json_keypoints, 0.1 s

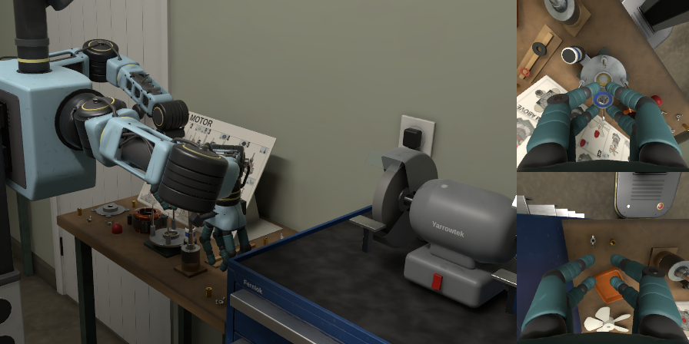R 295 -323 90, 0 1 -100, -1 100 1, 19, tips 19 -18 131, 19 18 131, -19 18 131, -19 -18 131. L 356 -47 121, 0 -1 -100, -71 70 0, 5, tips 19 11 131, 19 -11 131, -19 -12 131, -19 12 131. Base. Camera -509 -1252 705, 66 68 -32, 73 -68 3
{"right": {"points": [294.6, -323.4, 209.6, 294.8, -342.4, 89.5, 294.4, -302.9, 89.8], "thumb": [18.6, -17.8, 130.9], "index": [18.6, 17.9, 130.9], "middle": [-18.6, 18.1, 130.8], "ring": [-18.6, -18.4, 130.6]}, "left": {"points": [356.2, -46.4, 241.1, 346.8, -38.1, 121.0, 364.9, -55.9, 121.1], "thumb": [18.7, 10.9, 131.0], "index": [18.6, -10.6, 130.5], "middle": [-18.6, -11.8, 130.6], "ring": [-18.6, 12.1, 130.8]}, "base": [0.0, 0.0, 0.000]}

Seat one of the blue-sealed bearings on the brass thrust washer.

{"right": {"points": [294.8, -323.3, 209.6, 294.9, -342.1, 89.5, 294.6, -302.9, 89.7], "thumb": [18.6, -17.7, 130.9], "index": [18.6, 17.2, 130.8], "middle": [-18.6, 17.7, 130.7], "ring": [-18.6, -17.9, 130.6]}, "left": {"points": [356.9, -46.1, 202.1, 349.4, -39.9, 82.1, 363.7, -53.9, 82.1], "thumb": [18.6, 8.9, 130.4], "index": [18.6, -6.8, 129.2], "middle": [-18.6, -8.2, 129.5], "ring": [-18.6, 8.2, 129.5]}, "base": [0.0, 0.1, 0.000]}
